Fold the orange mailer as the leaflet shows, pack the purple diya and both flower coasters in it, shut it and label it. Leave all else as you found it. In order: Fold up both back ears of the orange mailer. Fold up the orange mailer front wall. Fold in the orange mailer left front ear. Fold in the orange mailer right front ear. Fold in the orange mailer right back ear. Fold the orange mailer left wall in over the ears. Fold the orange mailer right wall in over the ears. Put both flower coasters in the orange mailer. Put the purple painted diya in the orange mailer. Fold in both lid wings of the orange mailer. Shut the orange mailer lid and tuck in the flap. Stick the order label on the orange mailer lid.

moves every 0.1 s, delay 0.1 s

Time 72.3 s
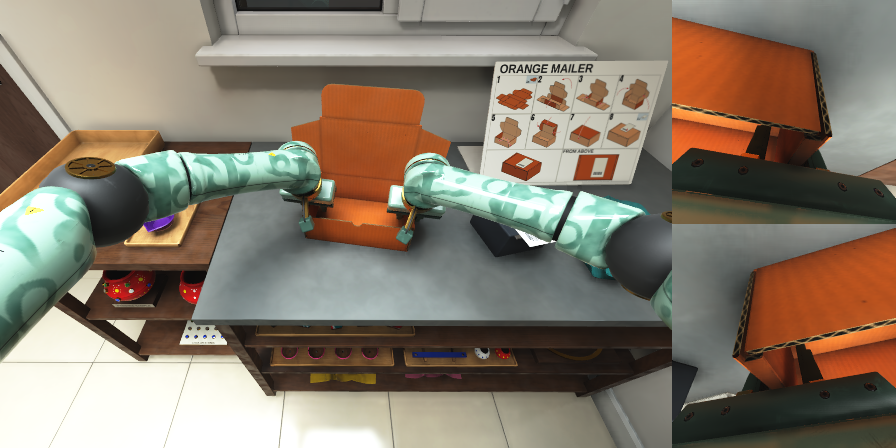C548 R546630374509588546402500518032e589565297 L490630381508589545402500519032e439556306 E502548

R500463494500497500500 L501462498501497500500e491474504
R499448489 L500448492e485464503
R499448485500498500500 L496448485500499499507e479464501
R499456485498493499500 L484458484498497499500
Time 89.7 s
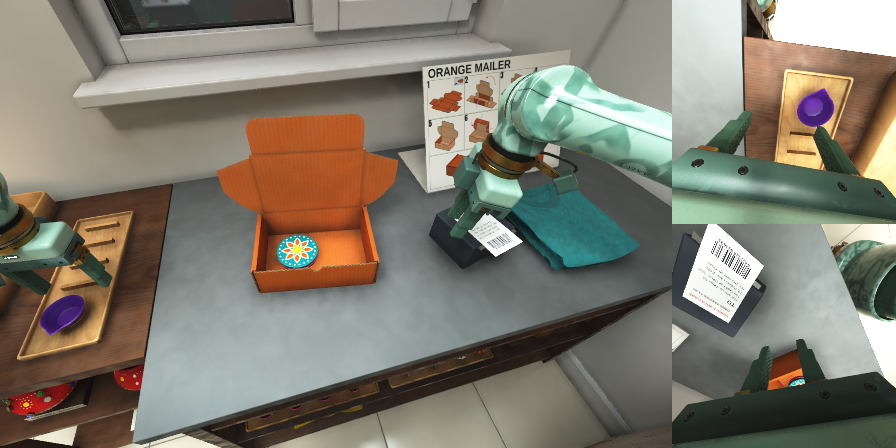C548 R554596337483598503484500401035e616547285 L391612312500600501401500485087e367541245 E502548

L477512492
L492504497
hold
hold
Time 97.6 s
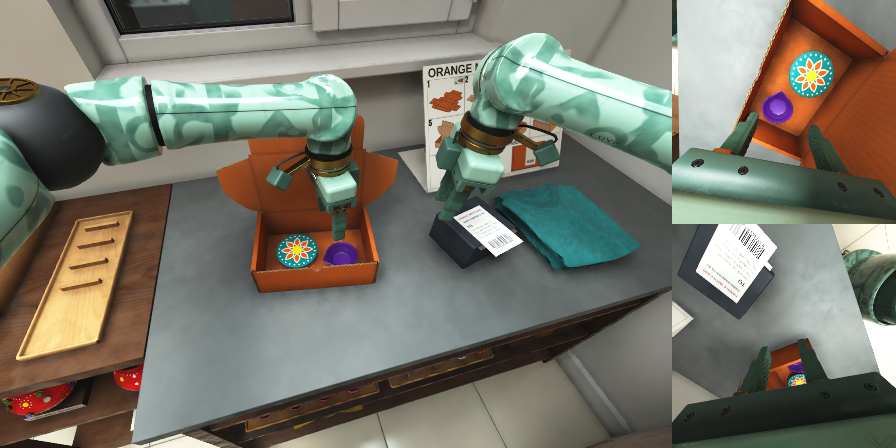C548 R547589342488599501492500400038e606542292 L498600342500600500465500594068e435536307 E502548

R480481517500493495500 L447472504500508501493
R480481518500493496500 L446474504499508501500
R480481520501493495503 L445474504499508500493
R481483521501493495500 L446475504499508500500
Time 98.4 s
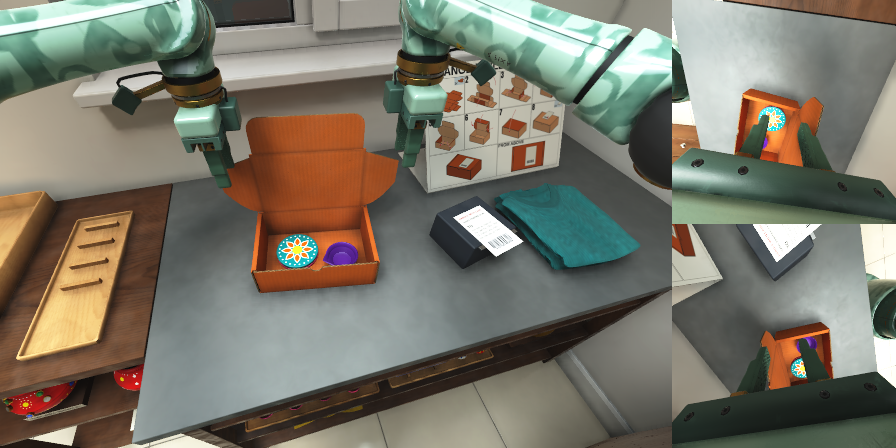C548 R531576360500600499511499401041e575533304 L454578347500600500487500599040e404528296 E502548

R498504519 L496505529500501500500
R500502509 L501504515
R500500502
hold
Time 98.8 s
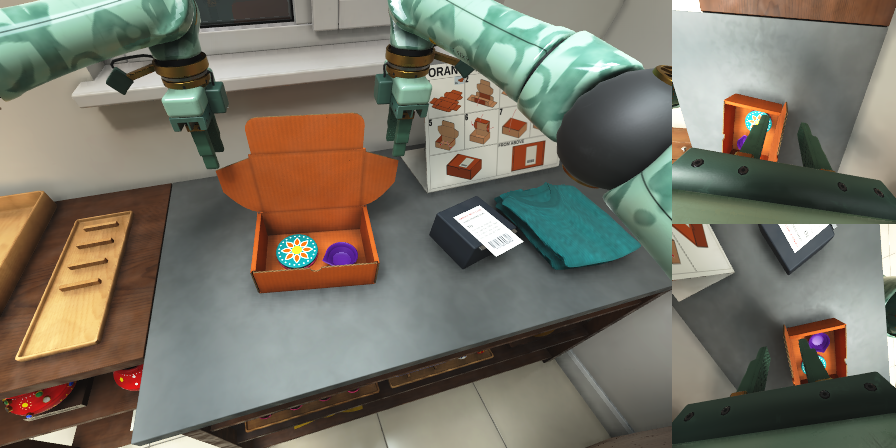C548 R529578368500600499511499401041e561533304 L449578358500600498490502599040e409530298 E502548

hold
hold
hold
R501499498
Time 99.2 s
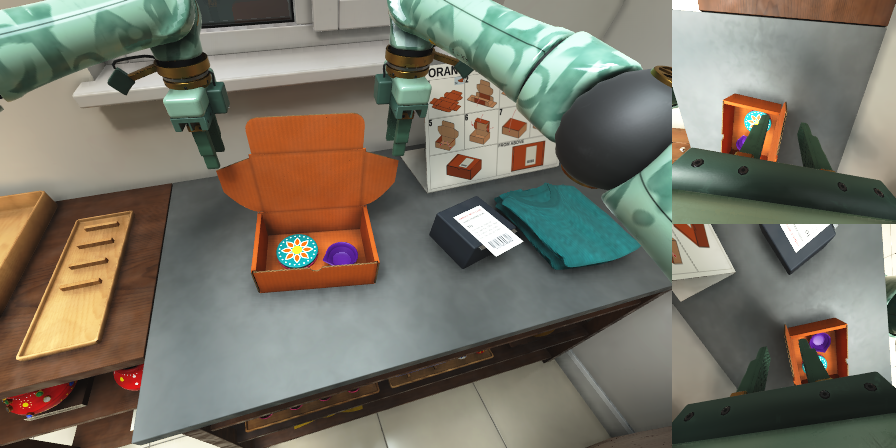C548 R529578368500600499510499401041e562534304 L450579358500600499490501599040e409530299 E502548

hold
hold
hold
hold
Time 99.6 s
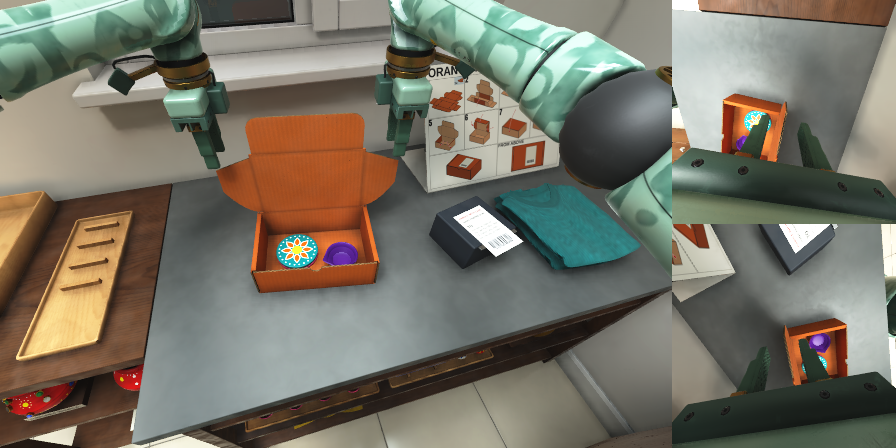C548 R530578368500600499510499401041e562534304 L450579358500600499490501599040e409530299 E502548

R500517495 L501517498
R500532492500500500481 L501532498501500501482
R500531494 L500530499
R500516497500500500460 L500515499500500500476
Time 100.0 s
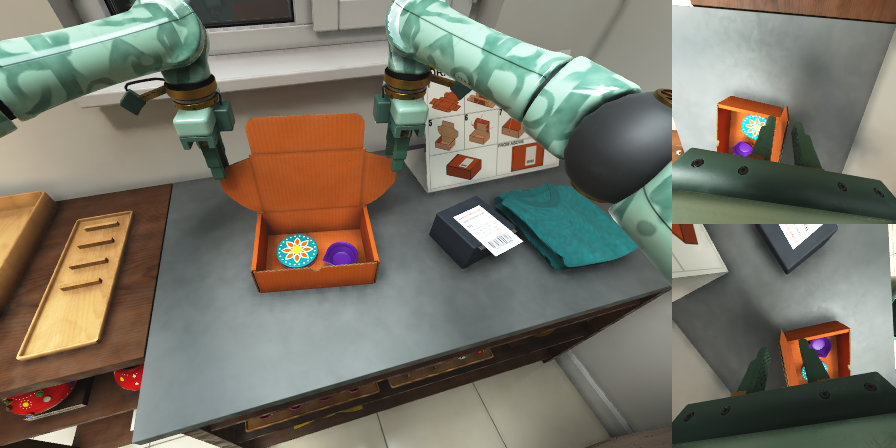C548 R530588366500600499510499401022e567539304 L450588357499600499490500599022e408535298 E502548

R500505498 L499505498
L499502499
R500502500
R500502498500502500500 L500502499500497500500
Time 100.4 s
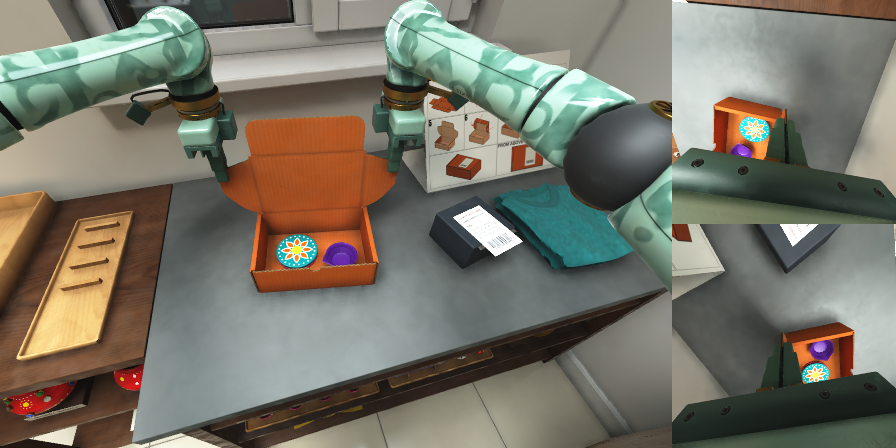C548 R530589366500600500510500401002e567540305 L450589358499600500490500599002e408536299 E502548

R500502493499515500500 L501502494499484500500
R499502486498530500500 L503502488498469500500e496489497
R496502481498542499500 L508501483498457500500
R492502478498549499500 L512501480498450500500
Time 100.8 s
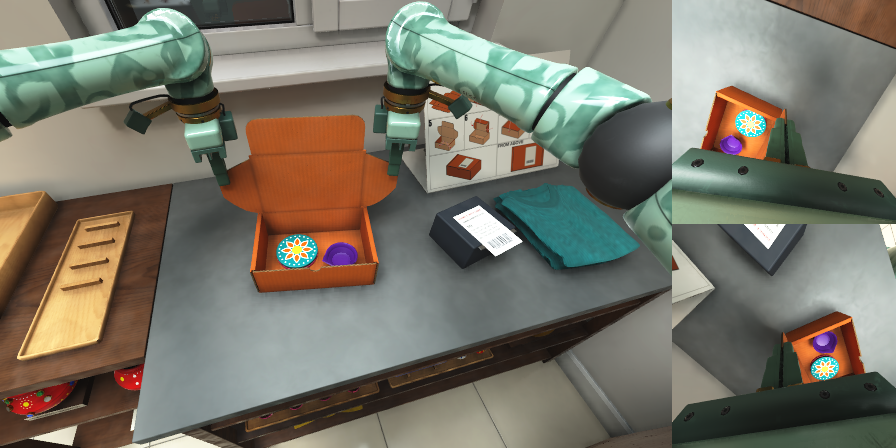C548 R529589362500600499472499404002e572539305 L451589354500600499453501588002e406532298 E502548

R488502478499552499500e510485498 L516501482498448500500
R484502480499552499500 L519501485498447500500
R482503482500551499500 L521502487500448500500
R482505484503548500500 L522503488503452500500
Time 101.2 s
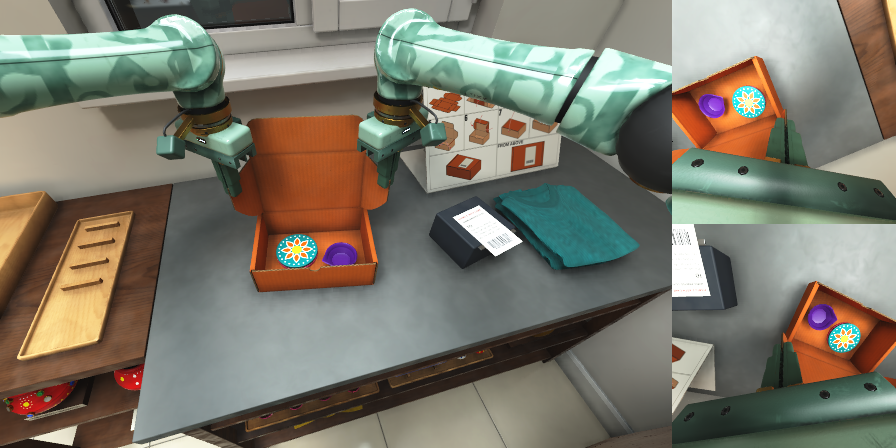C548 R523589354500600500414500449002e575532304 L459590347500600500405500532002e407526297 E502548

R484509482510542503500 L520507487510458499500
R487514480517535505500 L517511484517465498500
R494519478523521505500 L511516481524478499500
R500523478526509505500 L506520479527491500500
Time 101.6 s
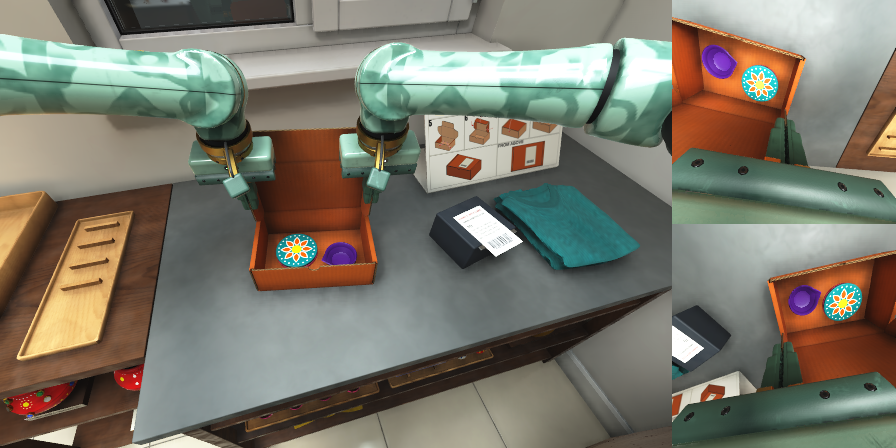C548 R517593346498597525400499495002e583528302 L466594341497597525401501483002e406520295 E502548

R504526480528502504500 L502523480529498502500
R504526482528500503500 L500524482528501503500
R504526485527498502500 L499525486527502504500e508530511
R503523489524497501500 L498522489524502505500e507542511
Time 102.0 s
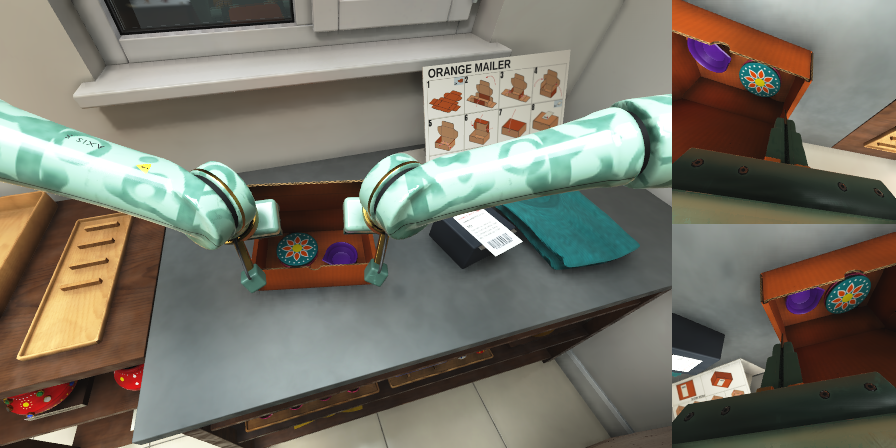C548 R518602340495580559400497495002e588531300 L467603334494581558401504485002e406523296 E502548

R501514494515498501500 L499513494516501503500e503534506
R500505497505500501528
hold
hold
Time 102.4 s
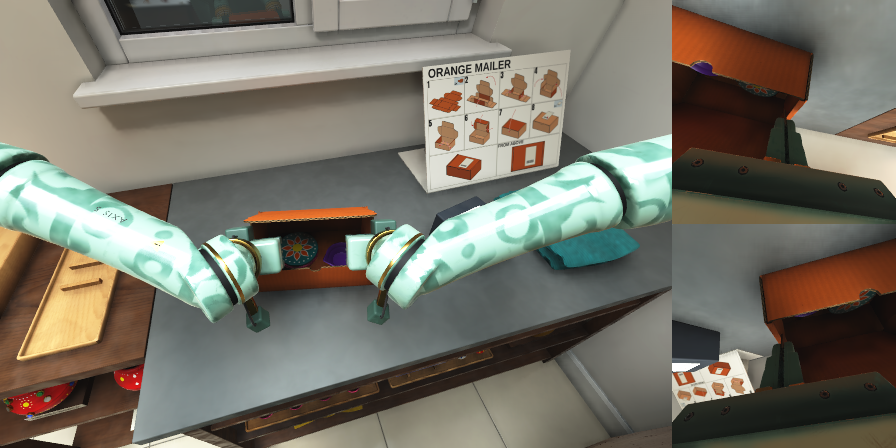C548 R518607338493568573400498492019e588539301 L467608332493569572401503487002e408535299 E502548

hold
R501497497
R503487480499498499500
R509479465496497497489
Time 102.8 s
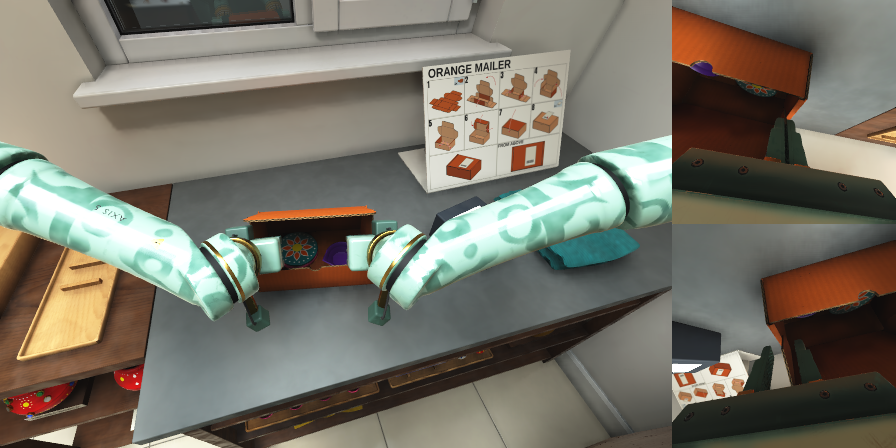C548 R519606336493569572400498492030e588539301 L467608332492569572401502487002e408535299 E502548

R530488473488498497500
R549499490481498496485
R546492501478492493500
R530473504479483489497
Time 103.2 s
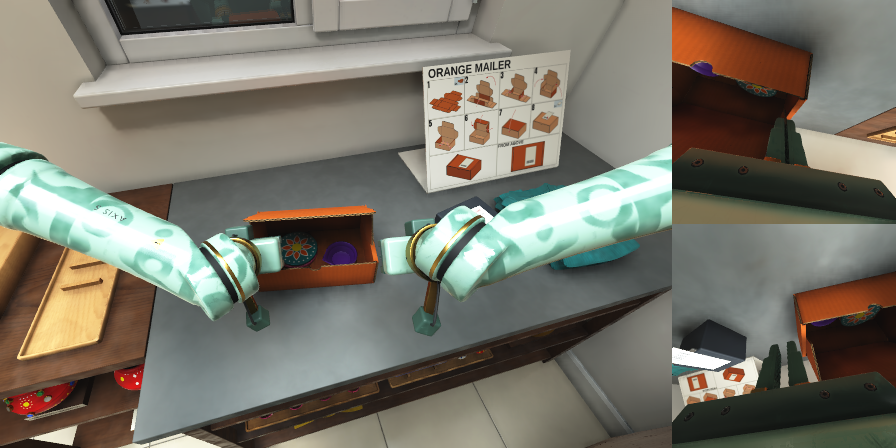C548 R533602328494582557401502487011e601532295 L467608332492569572401502487002e407535299 E502548

R509455506482474487500
R495445507484469486495
R485444508485467486500
R477448507485466486500
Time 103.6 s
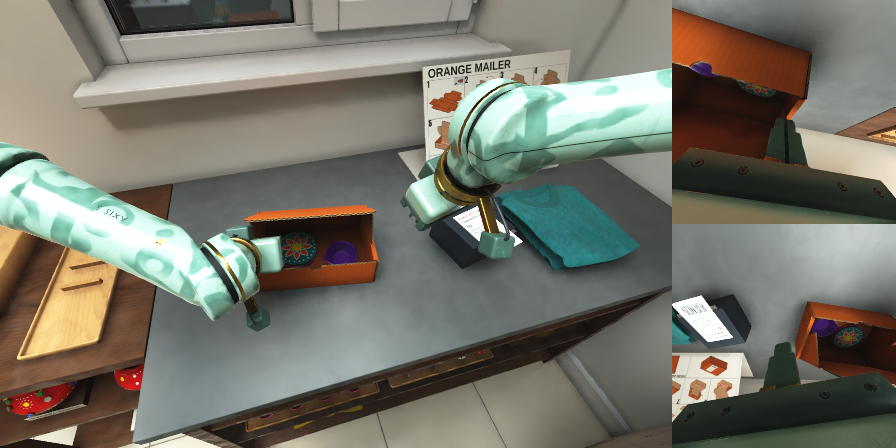C548 R536584330494594533414512450000e606517288 L467608332492569572401502487002e408535299 E502548

R465461506487464489500
R455475506490463493500
R446487506491462495500
R442493505491462495500
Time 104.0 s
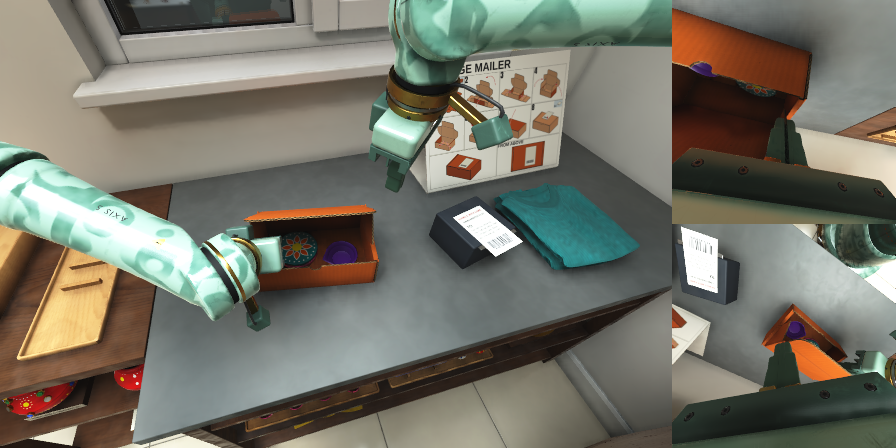C548 R520569332497599513454510412000e590510294 L467608332492569572401502487002e408535299 E502548

R440498505492464495500
R441502505494468497500
R448510505497477498500
R458514504499486499500
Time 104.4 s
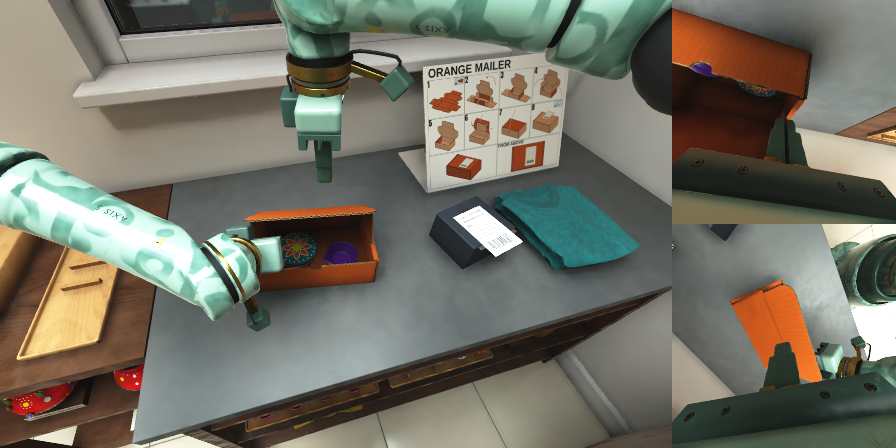C548 R493570334500600500505500400000e557517301 L467608332492569572401502487002e408535299 E502548

R476511502501494500500
hold
hold
hold
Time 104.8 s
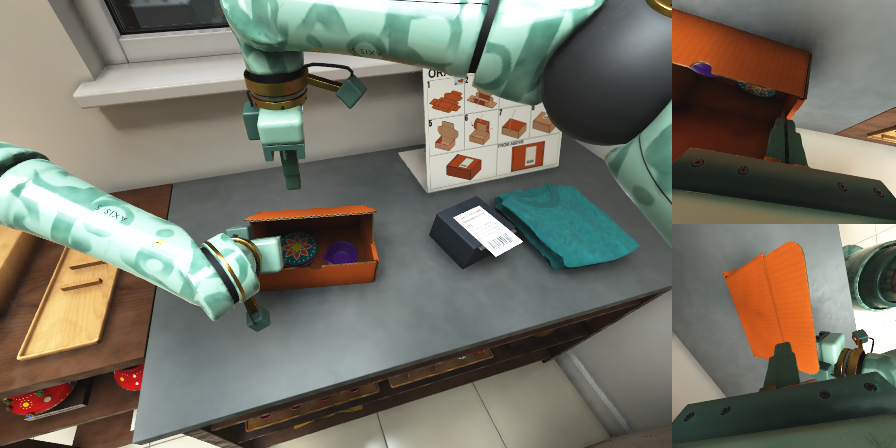C548 R487573335500600500511500401000e550520301 L467608332492569572401502487002e408535299 E502548

hold
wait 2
L499499499
hold
hold
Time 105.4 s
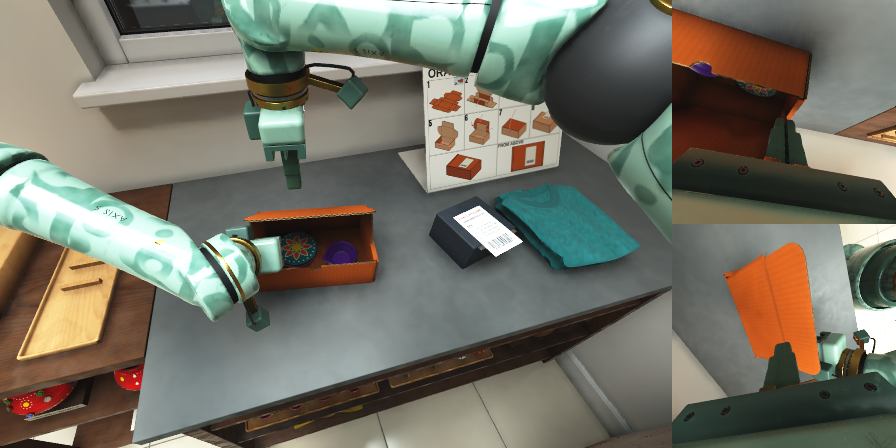C548 R487573335500600500511500401000e551520301 L466608332492569572401502487002e408535299 E502548

hold
R499511485
R499521473
R500519476
R501510487 L500499500501500499528
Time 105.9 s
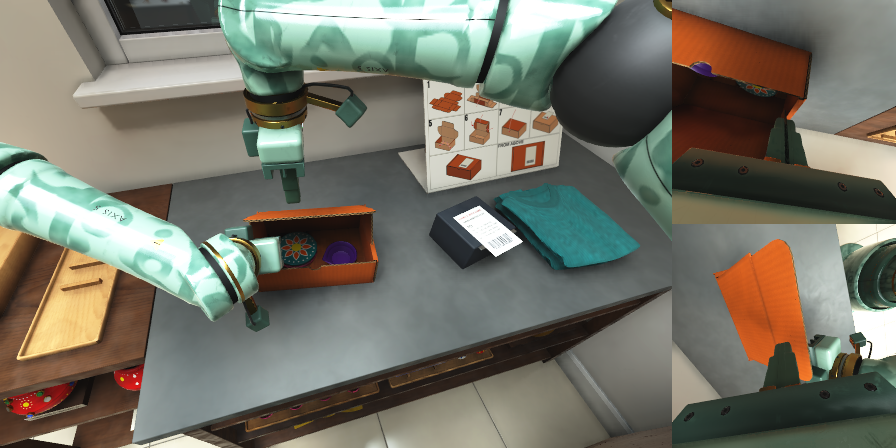C548 R486577329500600501511501401000e553521302 L466608332492569572401502487002e408535299 E502548

R500504495
L500500499500500500500
hold
L500498496
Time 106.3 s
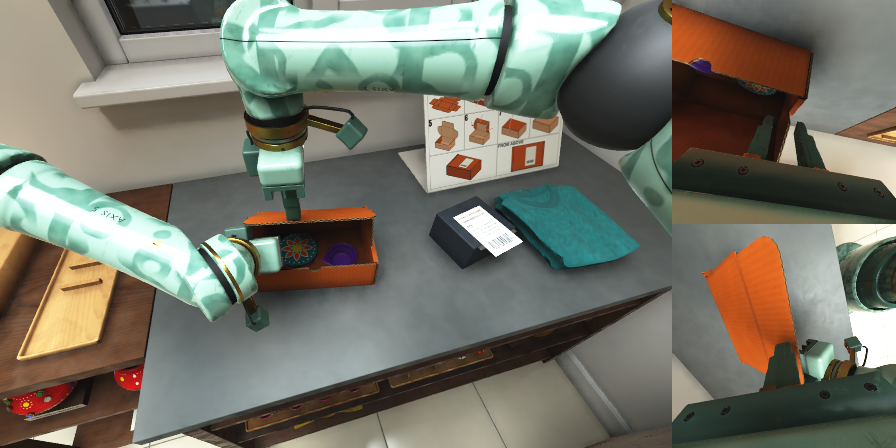C548 R486580326500600501510501401000e555522302 L466608332492569572401503487030e407535298 E502548

L500489481500501501500e493507497
L496482466498502502490e484513492
L475491470490502501500e461507476
R501503497 L454504485483501499491
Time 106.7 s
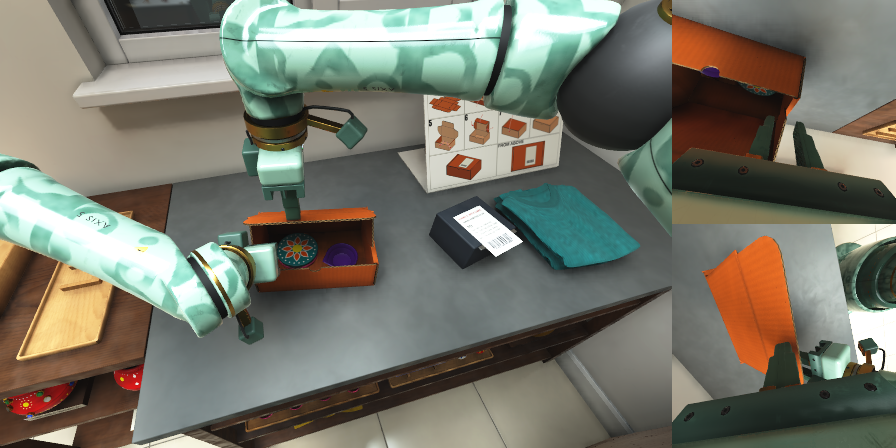C548 R486580326500600500511500401000e555522302 L466604325493569572401501489020e404538297 E502548

R501516488 L448509505479501493500
R502531478 L455506522479503486497
R503541475 L469500538482504479500
R503542477499499500500 L481497549485504476494
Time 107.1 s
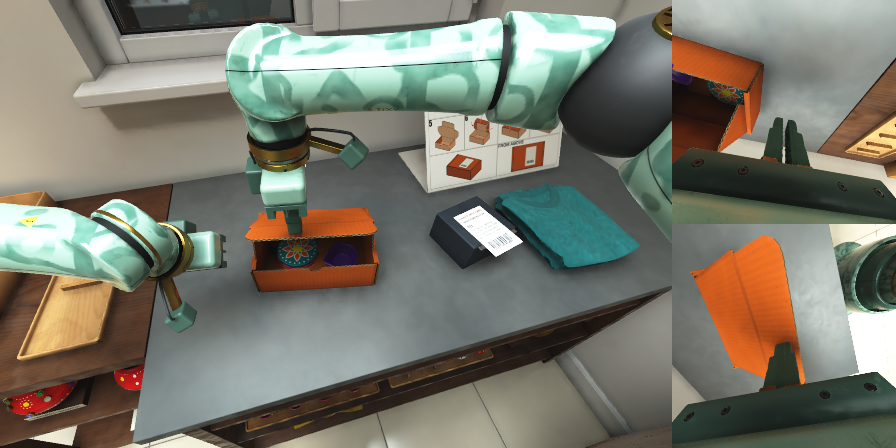C548 R487589321500600501510501401000e557527303 L445606327506588546401512490006e378537272 E502548

R503537484 L489498555486504475500
R502530490 L496502556487505474500
R501530492 L506509552488507475500
R500533493 L516516548490508476500
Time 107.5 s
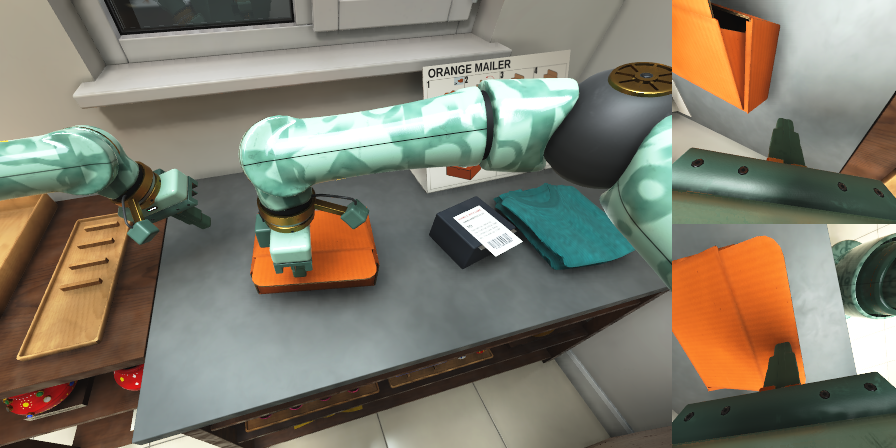C548 R488602315500600500511500401000e558534304 L441606347537588528410542490000e379539274 E502548

R500531497501500501500 L527520539491508478500
R500525501503500501500 L533521531493508481500e550545535
R500519504504500501500 L540522522495507484500e555547529
R500514505503500500500 L550525513497504489500e550543519
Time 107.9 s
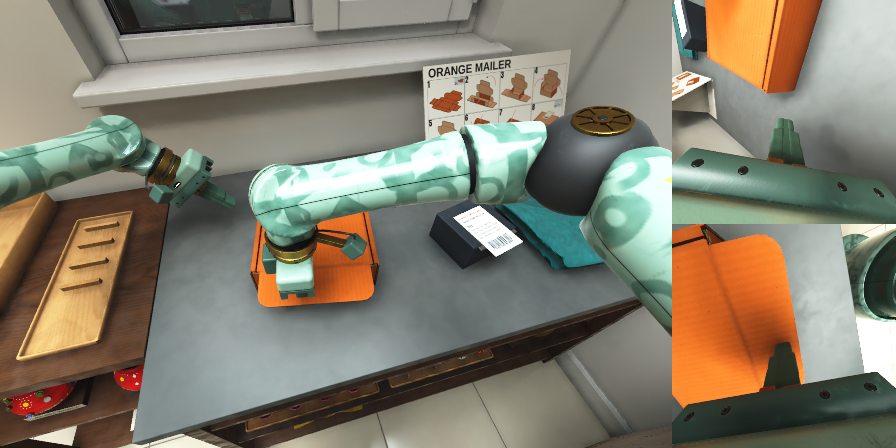C548 R488615314500600502511502401000e558542304 L449613365567574512427568492000e396554290 E502548

R501504504 L555525506499501494500e541536511
R501483499497500499500 L552522501500501496500e533526505
R501463497495500499500 L540515498
R500452497 L522507498500500499500
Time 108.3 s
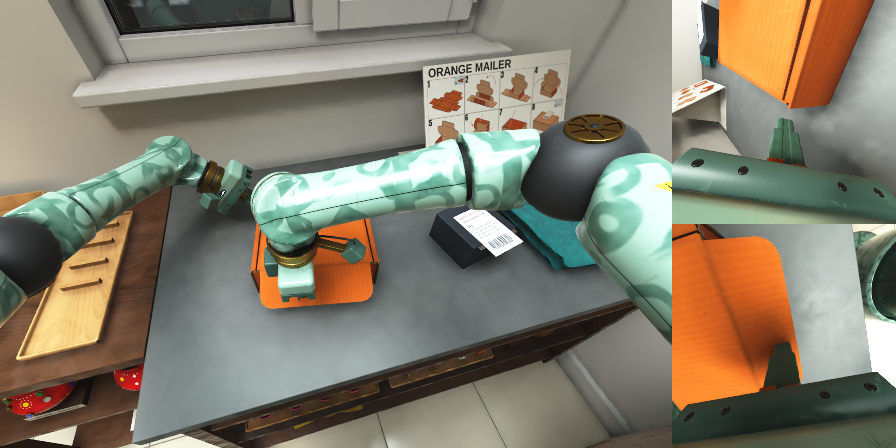C548 R488615315500600503511503401000e557542304 L469622370576565508435576493000e414569296 E502548

R501454493 L507502498
R502469480
R503487471
R503503473
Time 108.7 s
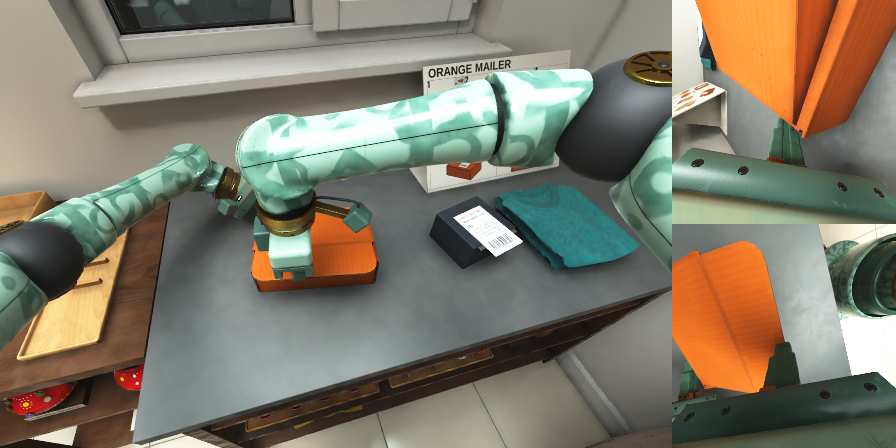C548 R488598311500600500511500401000e559530304 L475624369576564508436577493000e417570296 E502548

R503511481 L501499500
R501508490
hold
hold
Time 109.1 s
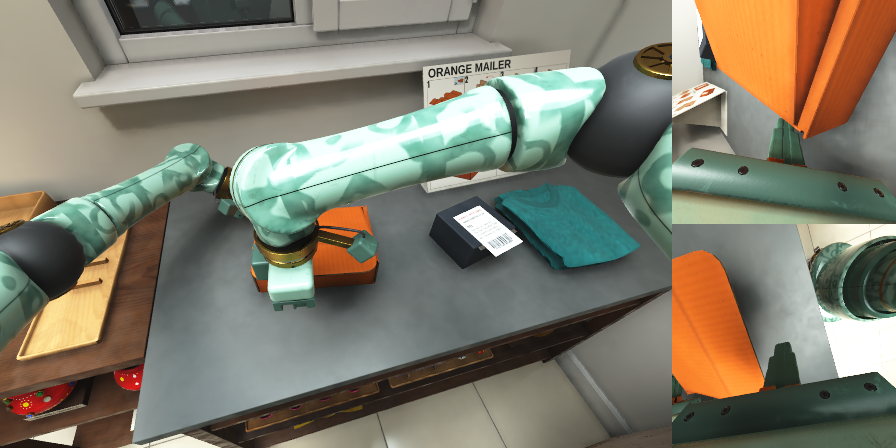C548 R489600303500600500511500401000e560530304 L475624369576564508436577493000e417570296 E502548

hold
R497504509500501500500 L504500490500501500500
R495508518500502500500 L506499482
R495510519 L504500484500501500500
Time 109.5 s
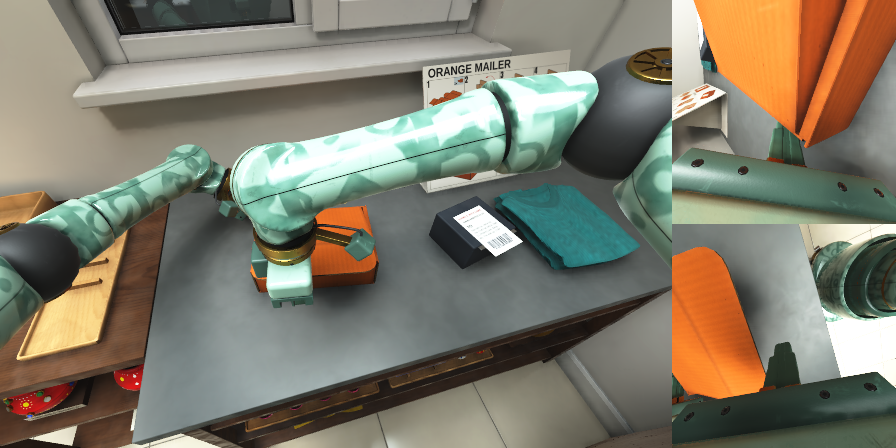C548 R488602305500600500510500401000e559530304 L476624367576564507436577493000e416570296 E502548

R497512515502501500500 L502500491
R499516514503500501500 L501500496
R499519516504500501500 L500499498
R498516523505500501500
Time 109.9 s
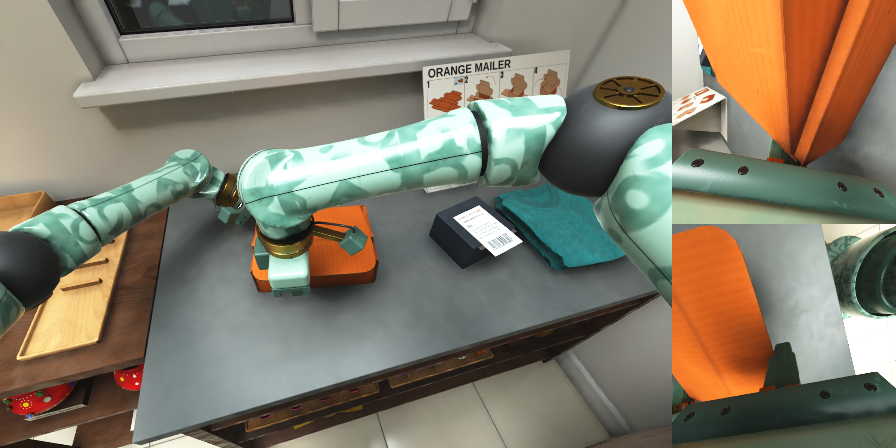C548 R487608311500600502510502400000e558535304 L476624364576564507436577493000e411571293 E502548

R497510527505500500500
R498505528505500500500
R498502528504500501500
R497502526503500501500
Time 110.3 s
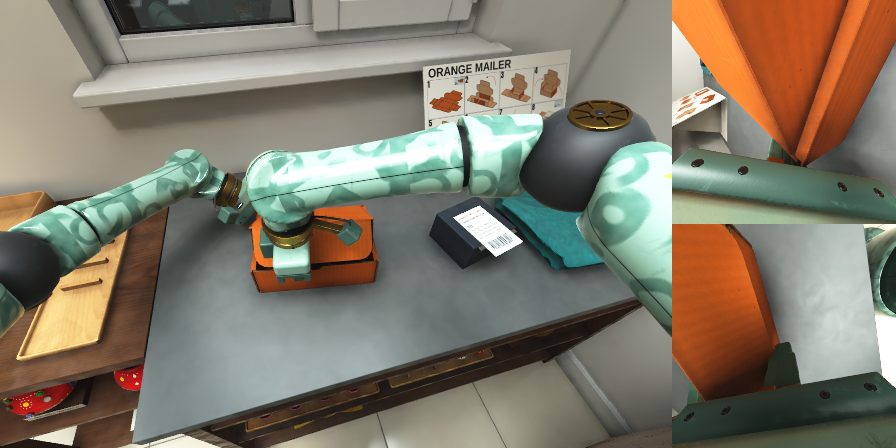C548 R486612322500600508510508401000e556540304 L476624364576564507436577493000e411571293 E502548

R498503523
R498502514
R500500502
R502492483
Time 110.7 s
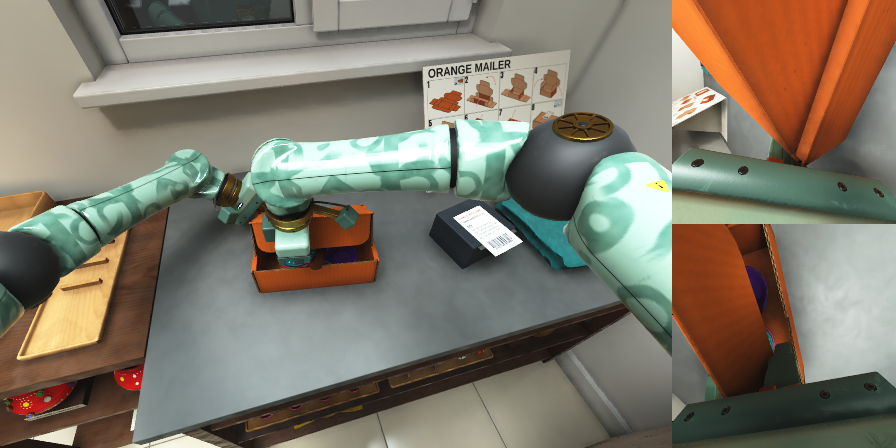C548 R485612330499599510510510401000e554542304 L476624364576564507436577493000e411571293 E502548

R503481468500501500500e509477501
R504467465
R503461471
R502473483
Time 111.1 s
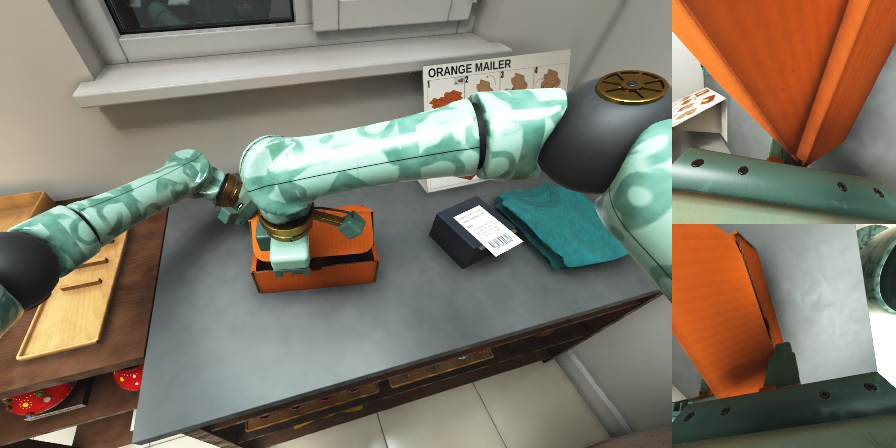C548 R487601317498599511509511401000e558531304 L477624364576564507436577493000e411571293 E502548

R501489492
hold
hold
hold
hold
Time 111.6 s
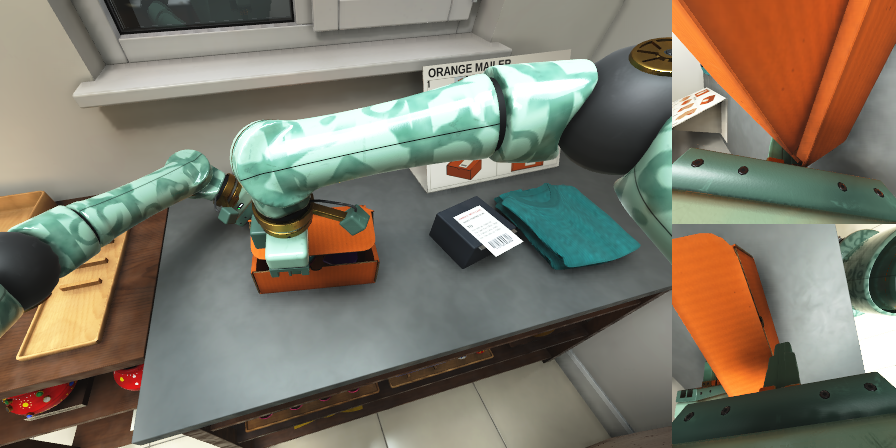C548 R487598315499599510509510401000e558529304 L477624364576564507436577493000e411571293 E502548

hold
R499499499
hold
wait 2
R501483502500499500500
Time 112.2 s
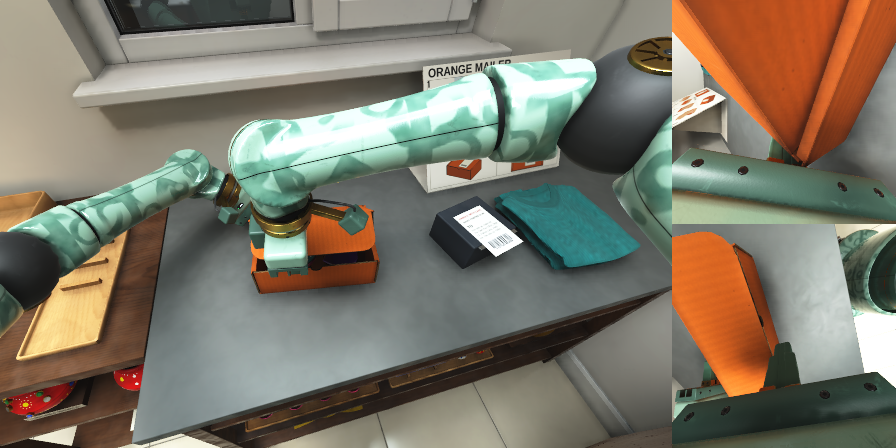C548 R487598315499599510509510401000e558529304 L477624364576564507436577493000e411571293 E502548

R502471506500498500500
R500481514
R498501520
R498518516502499500500
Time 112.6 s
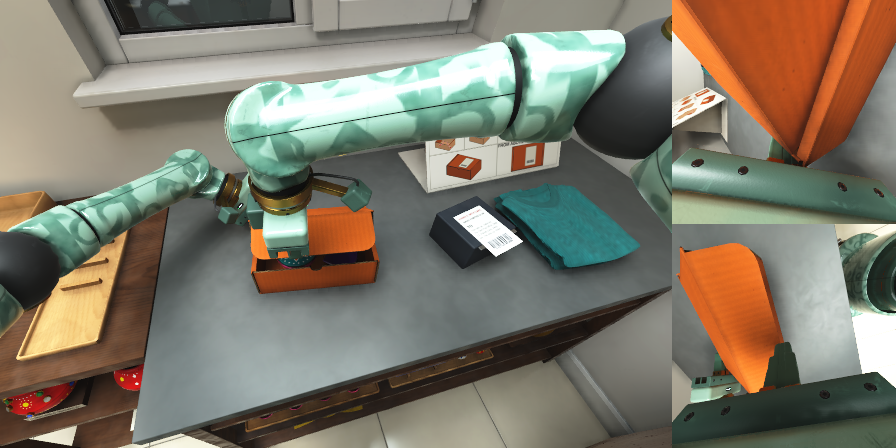C548 R487591320498599510511510401000e558526303 L476624364576564507436577493000e411571293 E502548

R499525508504499500500
R499523506
R499518511
R498513516
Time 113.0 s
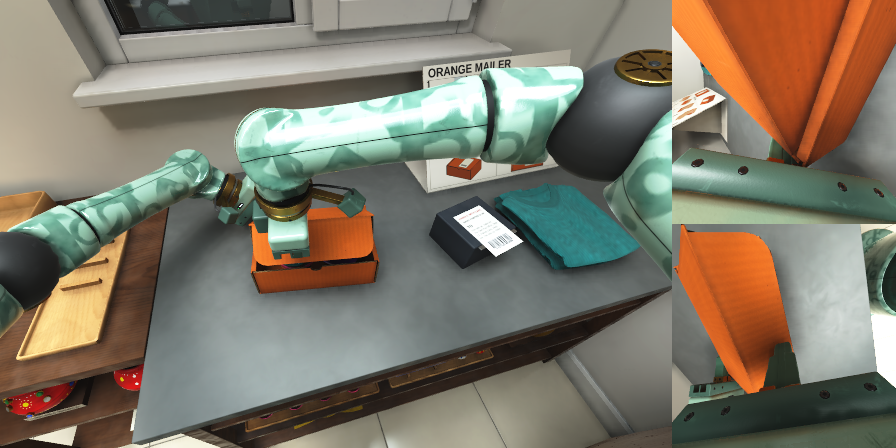C548 R486599324498599513512513402000e557531304 L476624364576564507436577493000e411571293 E502548

R498512516
R499515508
R500519500
R501521494
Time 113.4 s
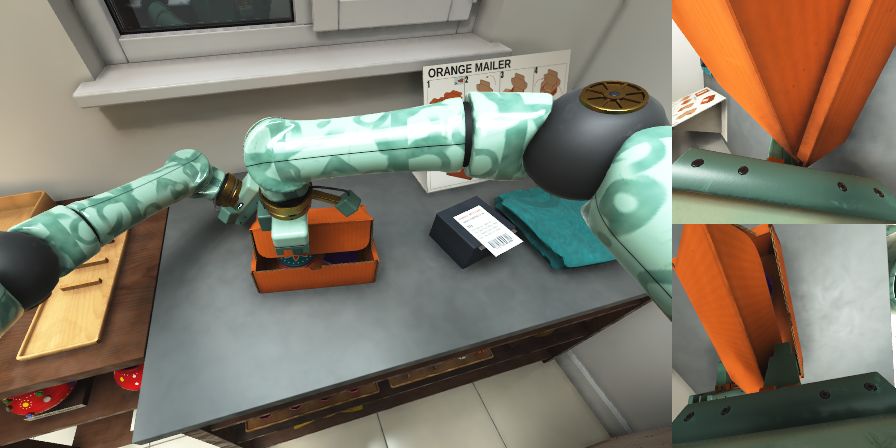C548 R486605329499599513512513402000e555537304 L476624364576564507436577493000e411571293 E502548

R501518491
R502505486
R503488481
R505468487499500500500
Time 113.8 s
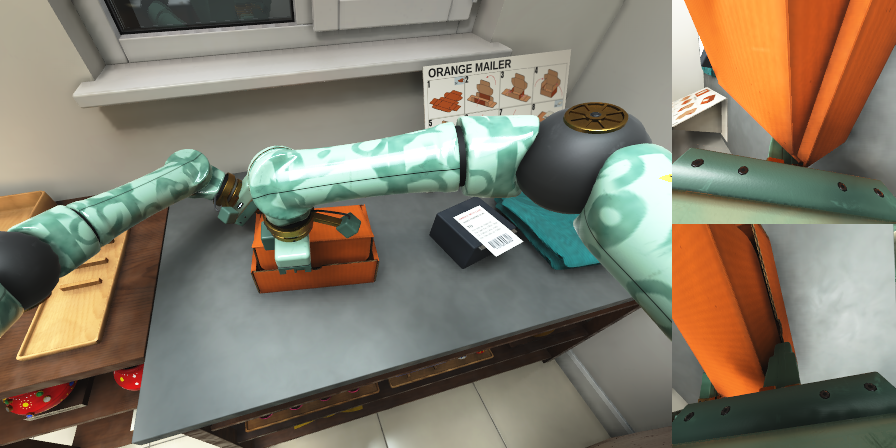C548 R486611324499599513512513402000e557538304 L477624364576564507436577493000e411571293 E502548

R506458499496500500500
R507468517491501499500
R508487529488500498500
R506510523491500499500
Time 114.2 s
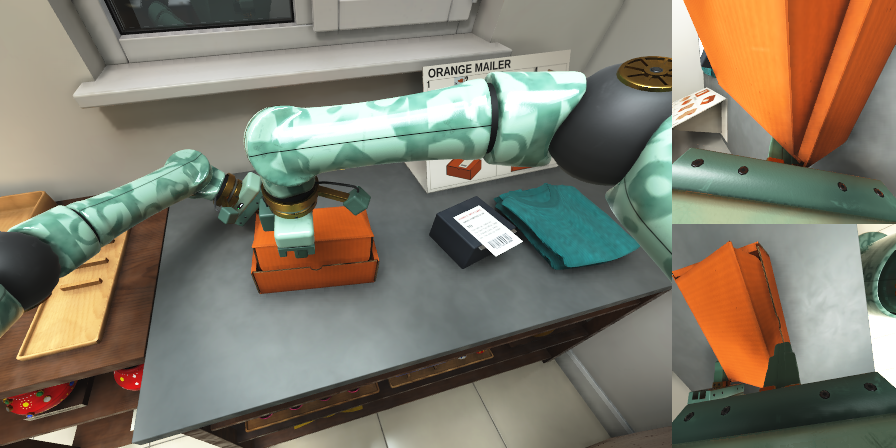C548 R488598325499600508511508401000e558532304 L477624364576564507436577493000e411571293 E502548

R504526510
R502532500
R502531498 L500498499
R501525497 L496495502
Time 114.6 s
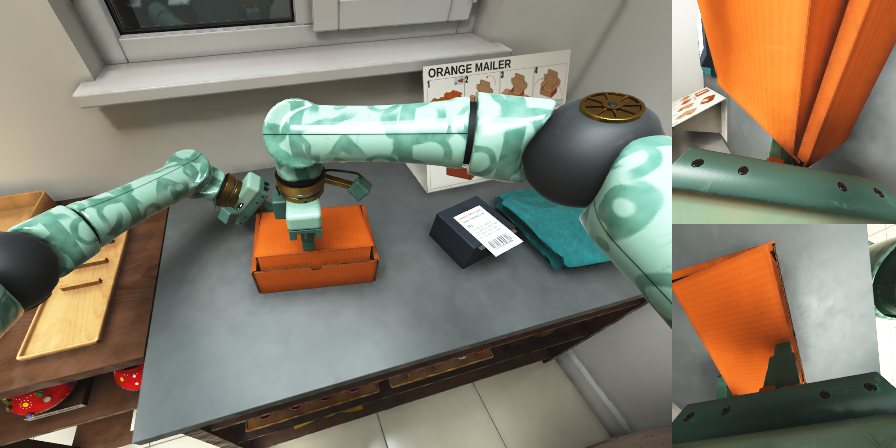C548 R490606331500600499511499401000e556539304 L476624364576564507436577493000e411571293 E502548

R500519498 L492491505500500501500
R500510498 L491489506500499502500
R502500499 L491489506
R511478500 L490489506
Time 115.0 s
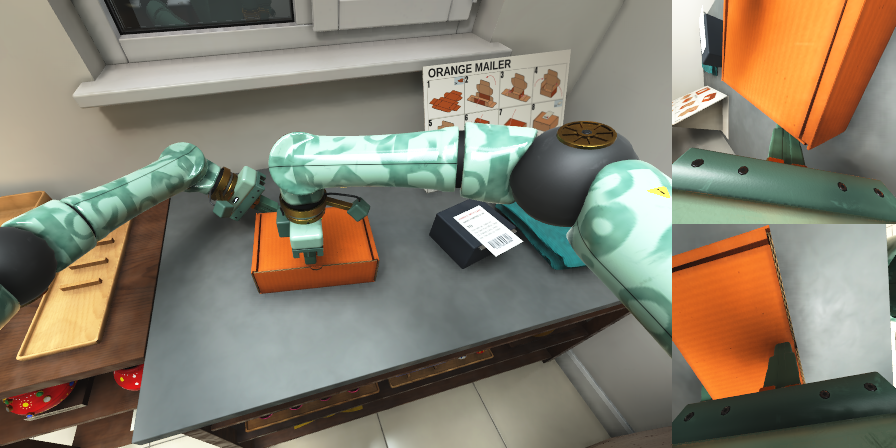C548 R490614331500600500511500401000e556544304 L474621365575565507435576493000e410569294 E502548

R523459501502499500510 L490488505500499501500
R541463501510498502507 L491487503500499502500
R555481500518497503507 L491487501500499503500
R562493499521496503500 L491488500500500506500
